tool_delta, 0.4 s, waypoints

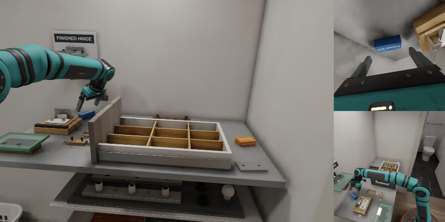R -388 331 1015, -48 84 26, -48 0 -88, 104. Base. Camera 398, 1 32 95, 100 -3 0

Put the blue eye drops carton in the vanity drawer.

R515499549502500503500 B500500500
